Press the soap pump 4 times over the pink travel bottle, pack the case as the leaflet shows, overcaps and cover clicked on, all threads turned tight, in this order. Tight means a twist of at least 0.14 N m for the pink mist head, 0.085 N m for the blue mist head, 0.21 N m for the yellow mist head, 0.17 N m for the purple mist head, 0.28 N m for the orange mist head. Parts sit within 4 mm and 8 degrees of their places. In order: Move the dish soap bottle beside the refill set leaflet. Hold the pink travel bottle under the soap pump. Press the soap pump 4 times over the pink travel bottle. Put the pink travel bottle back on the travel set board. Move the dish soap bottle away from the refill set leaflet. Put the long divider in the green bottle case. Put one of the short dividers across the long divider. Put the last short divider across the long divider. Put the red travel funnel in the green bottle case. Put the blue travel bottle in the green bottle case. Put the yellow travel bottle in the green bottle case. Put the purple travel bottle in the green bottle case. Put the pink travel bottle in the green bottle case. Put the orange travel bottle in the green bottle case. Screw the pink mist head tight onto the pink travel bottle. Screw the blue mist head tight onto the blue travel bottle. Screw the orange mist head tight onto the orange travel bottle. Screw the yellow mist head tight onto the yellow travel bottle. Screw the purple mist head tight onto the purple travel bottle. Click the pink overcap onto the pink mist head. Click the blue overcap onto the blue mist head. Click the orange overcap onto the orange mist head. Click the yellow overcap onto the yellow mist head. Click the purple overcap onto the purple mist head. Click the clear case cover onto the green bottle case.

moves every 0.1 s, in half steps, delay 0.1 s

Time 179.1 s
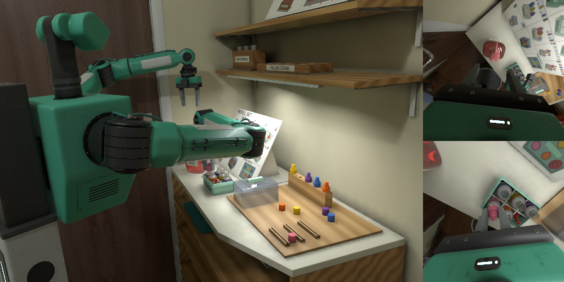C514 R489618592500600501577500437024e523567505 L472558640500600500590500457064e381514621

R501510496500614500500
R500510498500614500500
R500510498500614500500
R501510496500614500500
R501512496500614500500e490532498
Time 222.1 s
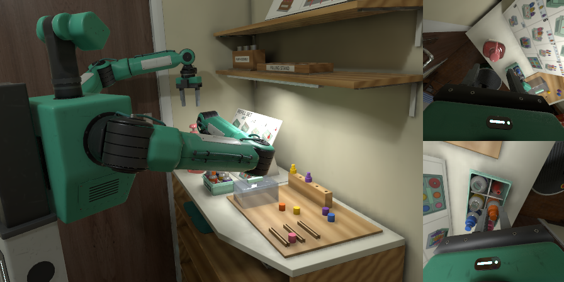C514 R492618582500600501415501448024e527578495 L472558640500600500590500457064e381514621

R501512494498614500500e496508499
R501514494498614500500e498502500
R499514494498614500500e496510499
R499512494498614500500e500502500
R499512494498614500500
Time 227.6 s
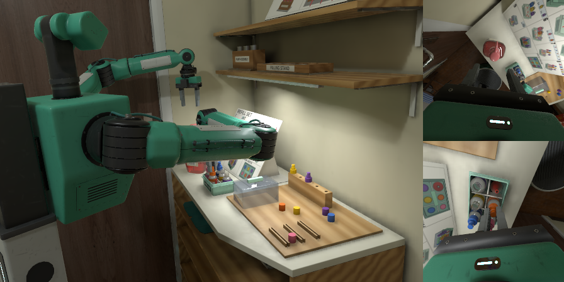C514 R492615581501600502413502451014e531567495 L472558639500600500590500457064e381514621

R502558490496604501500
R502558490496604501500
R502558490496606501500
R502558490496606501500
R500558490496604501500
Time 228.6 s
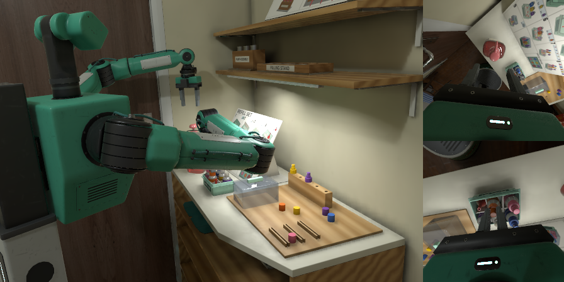C514 R492616581501600502486498599014e528576495 L472558639500600500590500457064e381514621

R501558494496552501500
R501558494496540501500
R502502500500494500500
hold
hold
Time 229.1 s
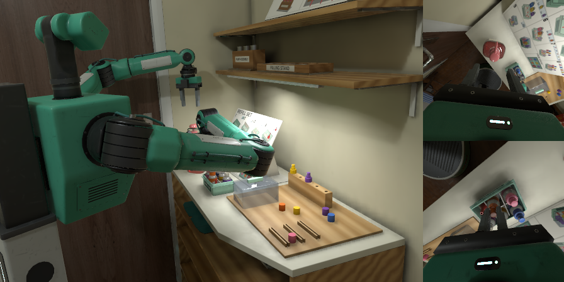C514 R493616582500600501503499600014e528577495 L473559640500600500590500457064e381514621

hold
hold
hold
hold
R500500498500500502512
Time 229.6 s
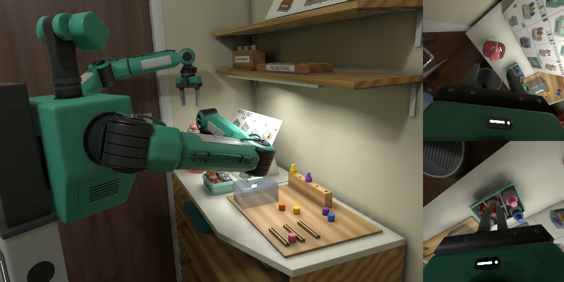C514 R493615581501600502503498600014e528577495 L472558640500600500590500457064e381514621

R500496498
R500478498e505476505
R503458496500496500514e511456504
R519450487500478500500e517454495
R536452478500458500500
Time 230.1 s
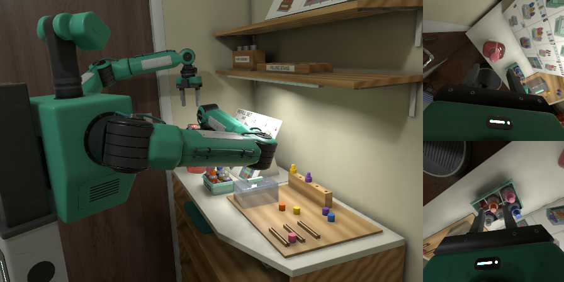C514 R494608581500600501496499600040e530569495 L472558640500600500590500457064e381514621

R555466467500436500500
R568482459500420500500
R575490457500414500500
R575490457500412500500
R573490456500410502500
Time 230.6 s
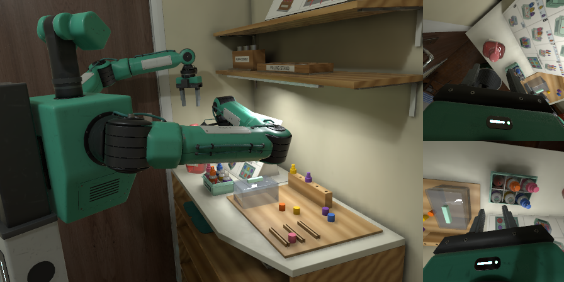C514 R513603571500600502430499571040e539563481 L472558640500600500590500457064e381514621

R573490456500410502500
R573490458500412500500
R573490458500412500500
R573490458500412500500
R572492460500412500500
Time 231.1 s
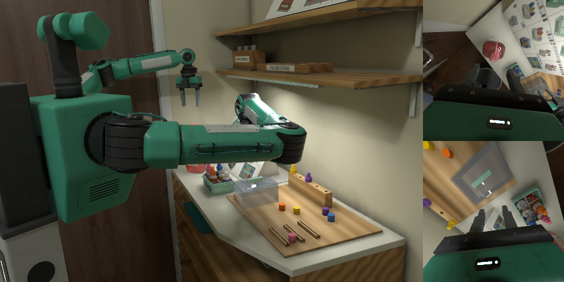C514 R533600559499600501400499494040e545559467 L472558640500600500590500457064e381514621

R570492470500412500500
R571492480500412500500
R568494496500412498500
R566498508500410498500
R563500524500410500500
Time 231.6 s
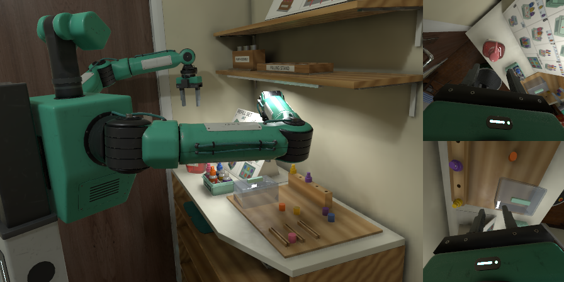C514 R553599556499600500438500422040e546556463 L472558640500600500590500457064e381514621

R562502538500412500500
R560504549502412498500
R557506557502412498500
R548508551500420498500
R536512539500434498500
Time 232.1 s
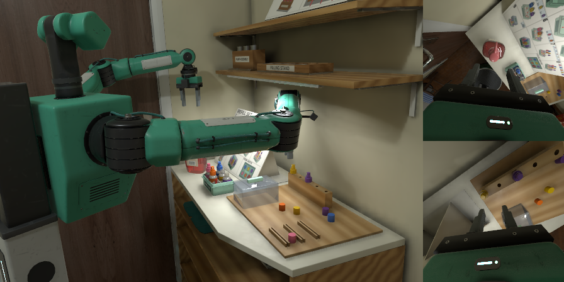C514 R569601569499600500515500401040e541553480 L472558640500600500590500457064e381514621

R522520524502460498500
R510528510
R502520502
hold
hold
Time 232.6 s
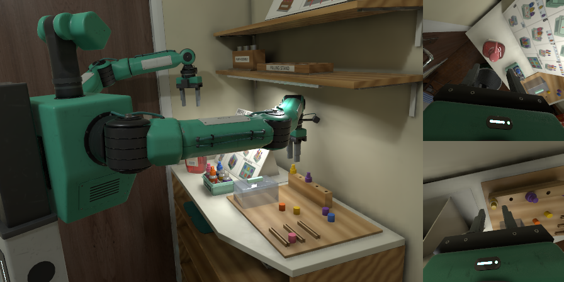C514 R573606573500600500532500405040e538554485 L472558640500600500590500457064e381514621

R498498498500500500500
hold
hold
hold
hold
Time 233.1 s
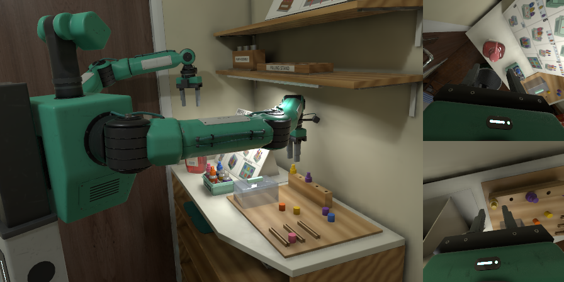C514 R573606573500600500532500405040e538554485 L472558640500600500590500457064e381514621

hold
hold
R496498497
hold
hold
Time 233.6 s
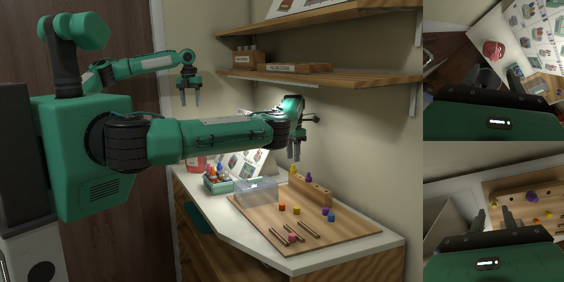C514 R573606573500600500532500405040e538554485 L472558640500600500590500457064e381514621

hold
R497516495
R497534493
R497542495
R497544495
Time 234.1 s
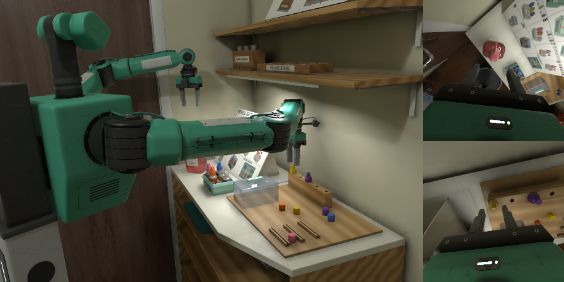C514 R572612573500600500532500405040e538557485 L472558640500600500590500457064e381514621

R496536497
R498524498
R498510498
R498502498
hold
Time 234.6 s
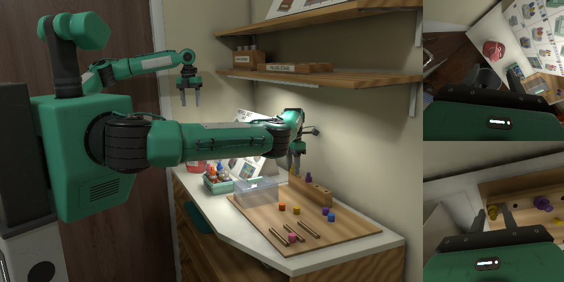C514 R572619572500600500532500405040e538560485 L472558640500600500590500457064e381514621

R498498498500500500460
hold
hold
hold
hold
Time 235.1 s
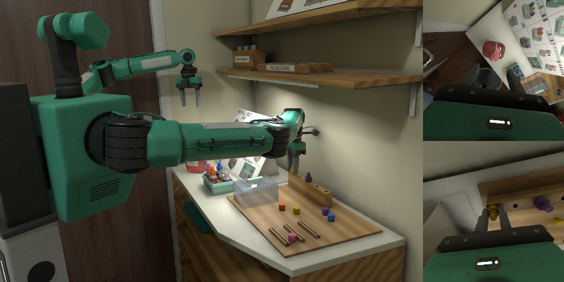C514 R572619572500600500532500405024e538560485 L472558640500600500590500457064e381514621

hold
R498480498
R498458498
R498432498
R491420496498498500500
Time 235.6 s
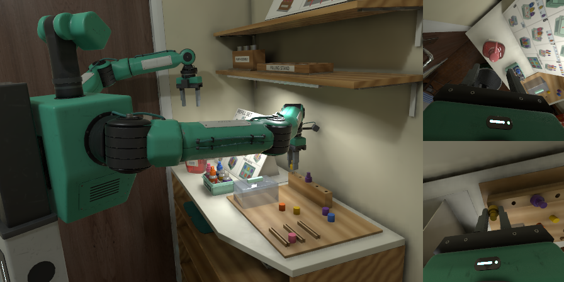C514 R572610572500600500532500405024e539556484 L472558640500600500590500457064e381514621

R462432485498486500500
R429458477500474500500
R406478489500470500500
R393492509500468502500
R388498523500450502500
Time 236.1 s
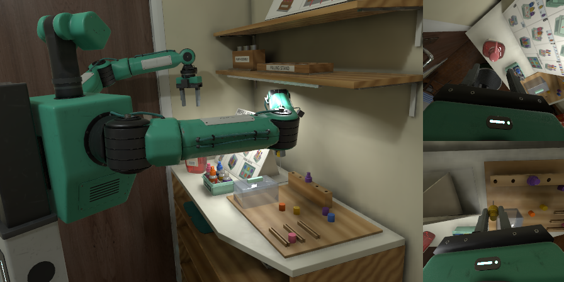C514 R553599571501600500552500415024e542553478 L472558639500600500590500457064e381514621

R391500527498430502500
R391498529498426502500
R387496530500430502500
R387496530500434502500
R391496531500440502500
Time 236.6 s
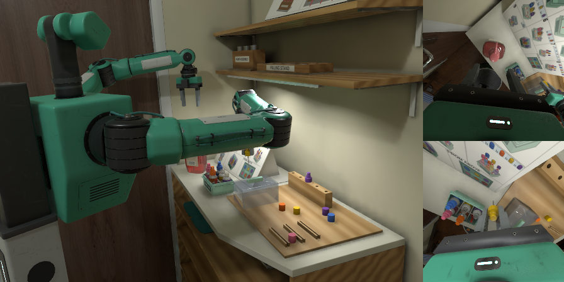C514 R523599579500600499594499465024e537553487 L472558640500600500590500457064e381514621

R401496529500448502500
R418496524500458500500
R442498516500470500500
R462498509502482500500
R481498503502492500500
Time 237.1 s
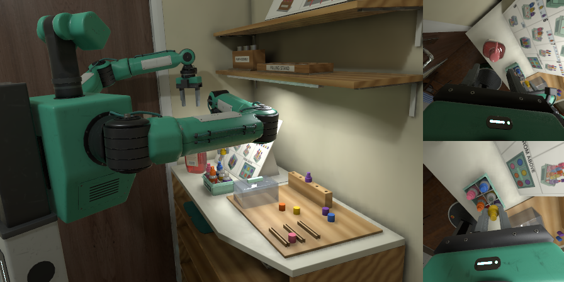C514 R503599586501600499600499500024e531552497 L472558640500600500590500457064e381514621

hold
R500498498500500502500
hold
R498498498500500500500
hold
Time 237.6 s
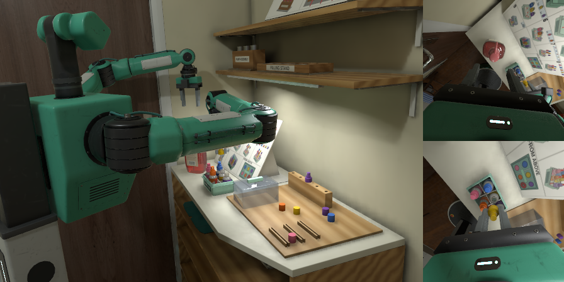C514 R502599586500600499600500501024e531553497 L472558640500600500590500457064e381514621

hold
R501498496
hold
hold
hold
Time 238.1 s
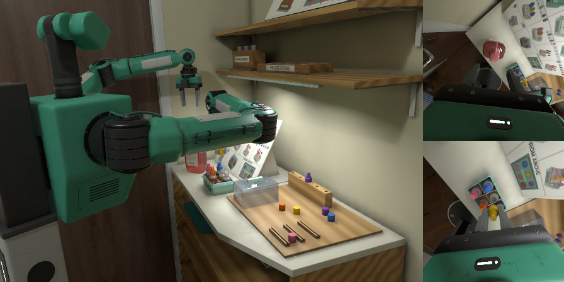C514 R502599586500600499600500501024e531553497 L472558640500600500590500457064e381514621

hold
hold
hold
R500498498
hold
